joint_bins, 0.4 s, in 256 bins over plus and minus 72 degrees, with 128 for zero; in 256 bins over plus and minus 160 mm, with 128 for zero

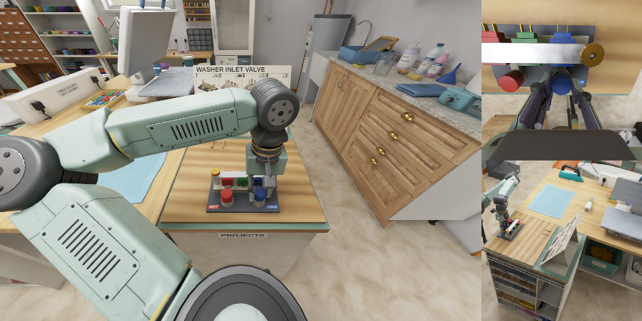R joints -65 111 59 134 54 96 103, 502 -54 74, 0 0 -100, 0 -100 0, 31. Torso joints 560. Base. Head 0 43. Camera 239 0 435, 73 0 -68, 0 -100 0

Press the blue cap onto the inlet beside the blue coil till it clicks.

128 128 129 129 129 128 128 1 128 128 128 128 128 128
